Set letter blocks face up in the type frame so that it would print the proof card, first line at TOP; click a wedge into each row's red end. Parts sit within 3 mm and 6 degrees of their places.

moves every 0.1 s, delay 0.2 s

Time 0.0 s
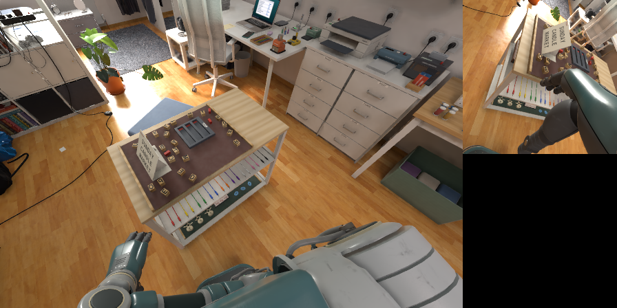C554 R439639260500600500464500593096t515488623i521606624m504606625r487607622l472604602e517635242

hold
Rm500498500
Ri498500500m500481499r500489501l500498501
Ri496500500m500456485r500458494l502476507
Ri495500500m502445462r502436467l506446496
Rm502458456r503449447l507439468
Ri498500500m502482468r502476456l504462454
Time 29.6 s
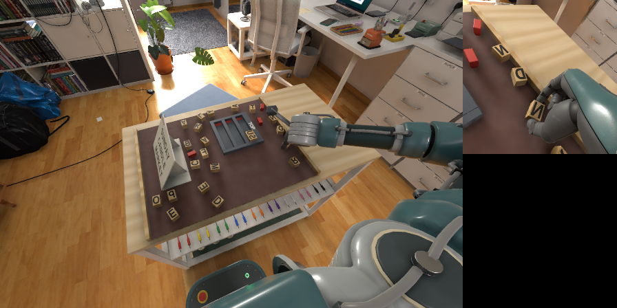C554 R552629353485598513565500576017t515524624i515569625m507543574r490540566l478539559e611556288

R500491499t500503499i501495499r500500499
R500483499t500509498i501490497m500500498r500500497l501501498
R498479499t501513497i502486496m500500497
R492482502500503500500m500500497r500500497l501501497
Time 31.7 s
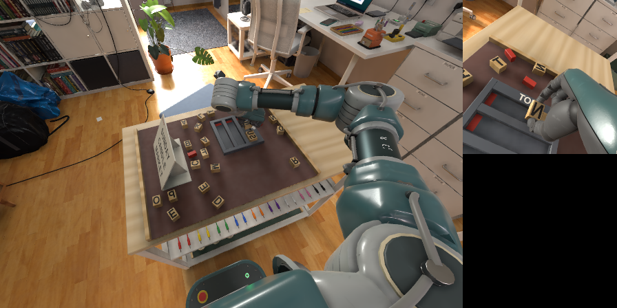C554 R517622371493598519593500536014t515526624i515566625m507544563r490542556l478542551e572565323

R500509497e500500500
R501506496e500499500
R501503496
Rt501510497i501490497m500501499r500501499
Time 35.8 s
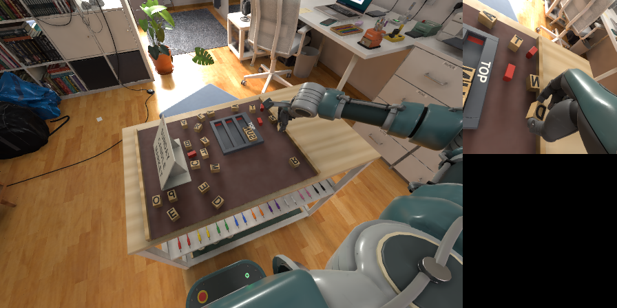C554 R549624372501600499502501600014t515526624i515568625m506543573r490540565l479539559e608556293

R469492504499530500500m500500497
R464492505500534499500m500500497r500500497l500500498
R463494505500536499500m500500497r500500497l500500498
R463498504500536499500
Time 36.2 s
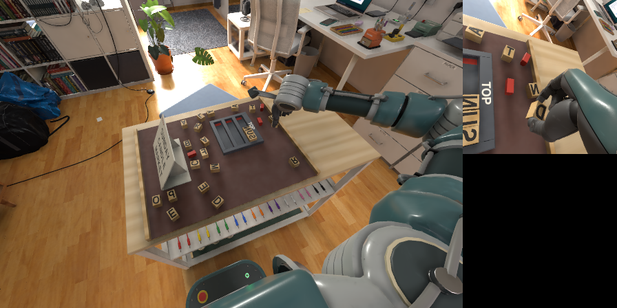C554 R539619374500600499535501594013t515527624i516567625m506543569r491540561l479540555e596557307

R463501504500536500500m500500497r499501497l500501498e443508537
R464503504500535500500e443508531
R466504504500534500500e444509525
R474504503500526499500m500501498r500501499l500501499e455508517
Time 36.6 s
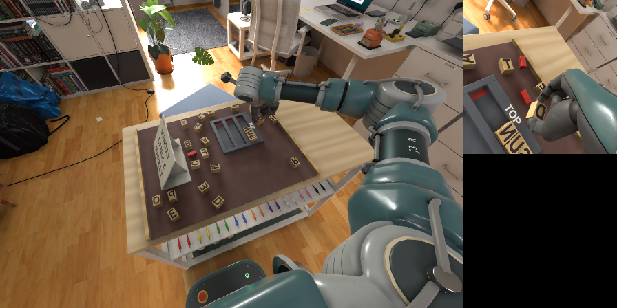C554 R526619376501600499572500569013t515527624i516567625m506543566r490540558l479540553e580559319

R483502502500517499500e470501510
R493501500500508500500e485499505
R497499499m500501499r500502499e495497502
hold
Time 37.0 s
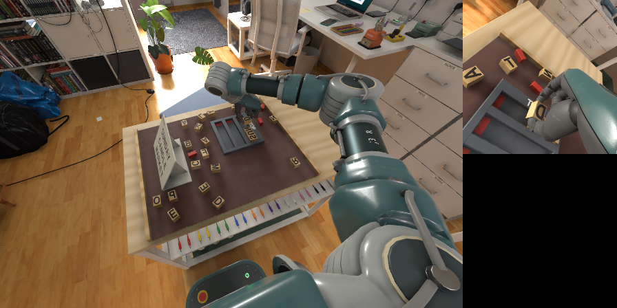C555 R516621377501600499593499538013t515527624i515567625m506544563r490541557l478541552e562561327

hold
R500506499
R500513499
R500516499
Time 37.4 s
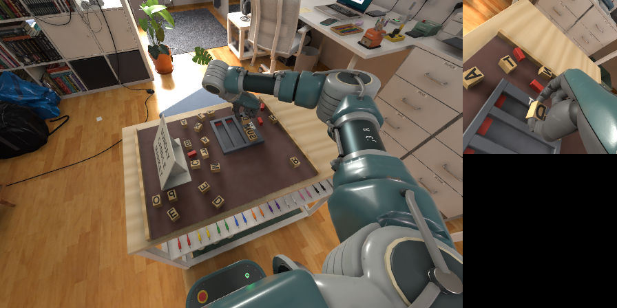C554 R515620377501600499593500536014t515527624i515567625m506545562r490543556l478541551e560560328

R500513498
R501509496
R501506494
hold
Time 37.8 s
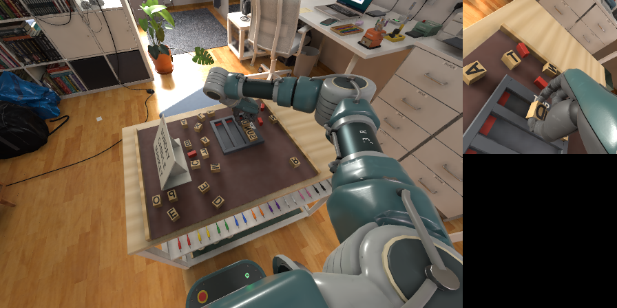C554 R515626377501600499593499536014t515527624i515567625m506545562r490543556l478541551e560563327

R500500497t501510498i501490498
R500501499t500503499i500497499
Rt500499500i500501500
Rt500499500
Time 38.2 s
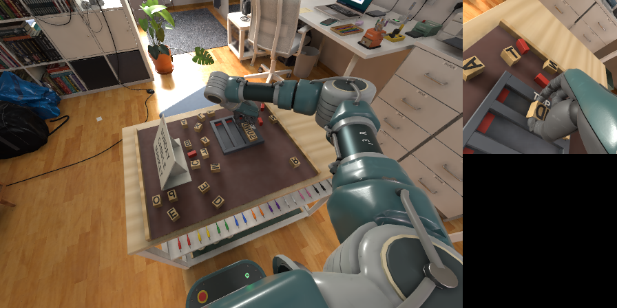C554 R515627376501600499593499536014t515527624i515567625m506545562r490543556l478541551e561564327

R499498499t500498500i500502500
R499489499i500502500
R498480500501499500500t500498500i500502500
R491481500501494500500t500498500i500502500
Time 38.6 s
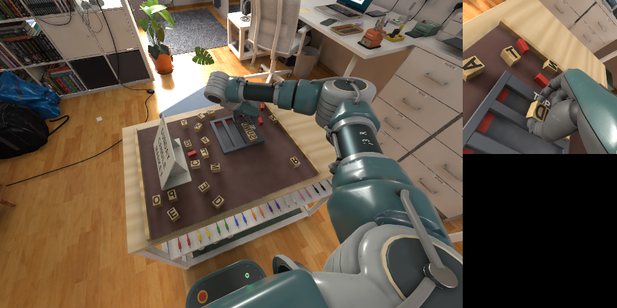C554 R515626376501600499593500536018t515525624i515570625m506545562r490543556l478541551e561563327

R481489500500487500500t500497500i500502500m500499505r500498504l500499502
R466493501500476500500t500497500i500502500m500498507l500498505
R454493502500468500500m500499508r500498507l500499504e486492504
R448493502500463500500m500500506r500500504e482491505
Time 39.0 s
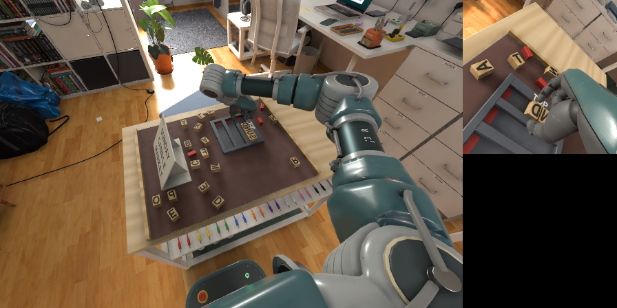C554 R508621377501600499585500552021t515522624i515572625m506544567r490541559l478540553e559561328

R447494502501462500500m500500505r500500504l501500502e484493504
R448497502501462500500e485497503
R448499502500462501500r500500502l500500502e484498503
R448500503500462501500r500500502l500500502e486499502
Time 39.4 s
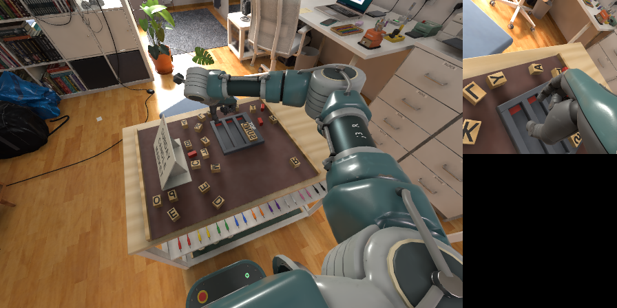C554 R490619379501600499553500585022t515521624i515573625m506543573r490541564l478540557e554558329

R448503503501462501500e484502502
R448504502501463501500r500499501e481503502
R450505502500464501500l500499501
R461504502500472501500
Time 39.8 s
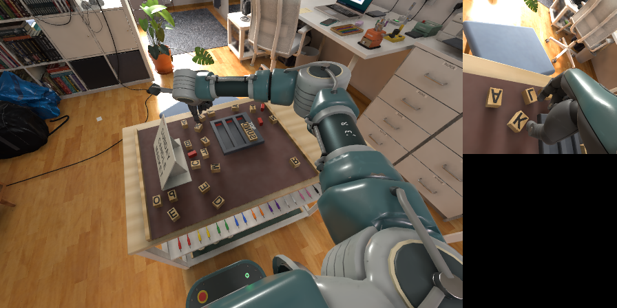C554 R466620380501600500496501600022t515521624i515573625m506543574r490541566l478540559e545558331

R476503501500482501500
R489501500501492501500
hold
hold
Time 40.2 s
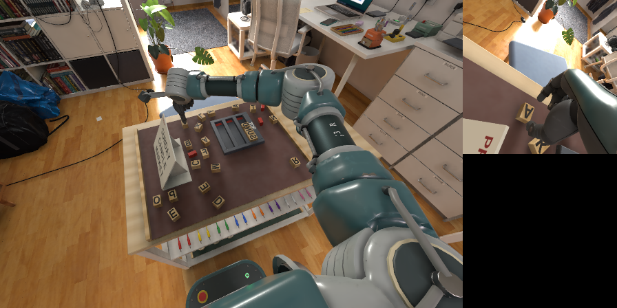C554 R454622381501600500467501594022t515521624i515573625m506543574r490540566l478539560e540559331

hold
R500500499
R500502499
R500509499499500500500
R500516499
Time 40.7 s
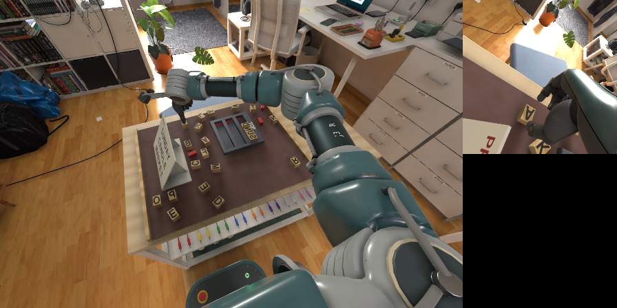C554 R454622382500600500467500594022t515521624i515573625m506543574r490540566l478539560e540559331

R500518498
R500514498t500502500i500499500
R499508498t500504500i500497500
R499504499
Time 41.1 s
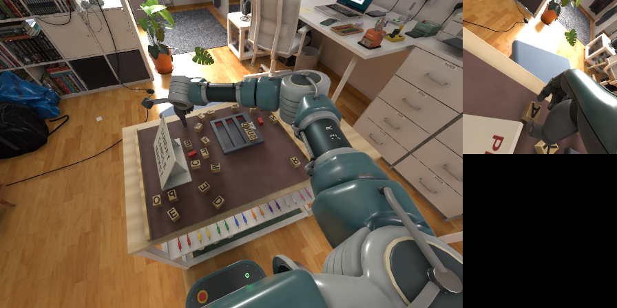C554 R454628381500600499467501594022t515521624i515573625m506543574r490540566l478539560e539562331

Rt500503500i500497500
R500499499t500503500i500497500
R500495499
R500490499t500503500i500497500
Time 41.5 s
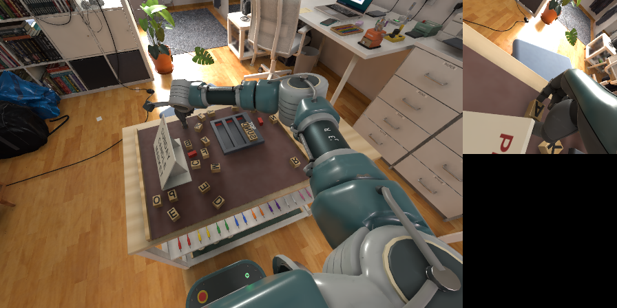C554 R454630381500600499467501594017t515525624i516570625m506543574r490540566l478539560e539564330

R499484499t499500500i500499500e500490501
R501479499500499500500t500505499i500494499m500500499r500500499l501501499
R507482499500494500500t501511497i501489497m500500497r500500497l501501497
R517488499500487500500t501513497i501487497
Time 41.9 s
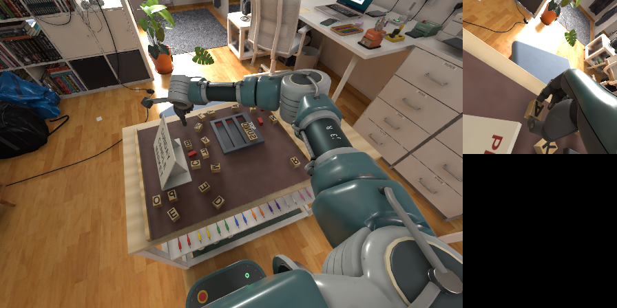C554 R454624381500600499466501594015t515526624i515569625m506543574r490540566l478539559e540560331

R532492499500476500500t501514497i501487497m500500497r500500497l501500497
R544491500500467500500t501513497m500500497r500500497l500500498
R548491500500464500500i502487497m500500497r500500497l500500498
R545493500500465500500m500500497r500500497l500500498
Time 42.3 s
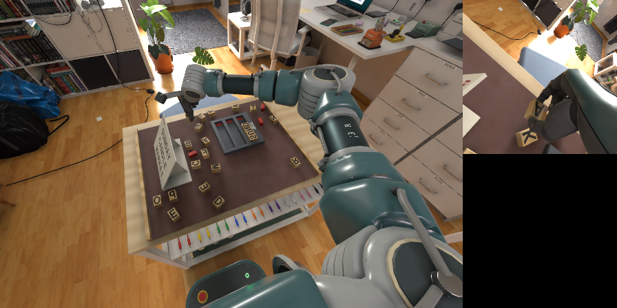C554 R466620381501600499440502580013t515528624i515567625m506543570r490540562l479540556e556559329

R543496499500466500500
R543498500500466500500m500500497r500501497l500501498
R545500500500464500500
R548503500500462500500m500500497l500501498e511510494
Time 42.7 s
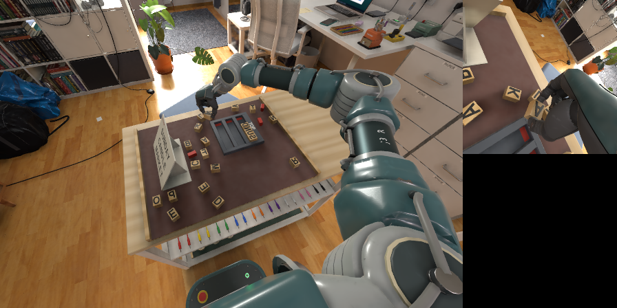C554 R484618381501600499409501542013t515528624i515567625m506543566r491540559l479540554e570560324

R549504499500461500500m500501498r499501499e504507498
R549505499500460500500
R543505499500464500500
R531504499500474500500m500501499r500501499l500501499
